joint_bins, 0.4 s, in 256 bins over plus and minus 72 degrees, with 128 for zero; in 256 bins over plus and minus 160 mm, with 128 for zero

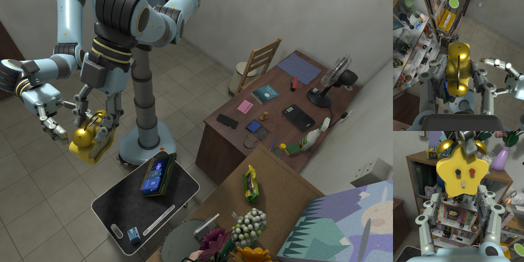R joints 54 -10 70 57 -66 119, 704 45 1455, 49 86 -10, 86 -47 20, 64. L joints 92 -7 35 13 -95 -4, 742 108 1524, 49 -27 -83, -29 -95 14, 42. Torso joints 703. Camera 977 294 1898, -57 6 -82, -7 99 12

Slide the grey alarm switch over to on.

124 140 140 137 121 133 156 129 136 131 129 122 113 78 128
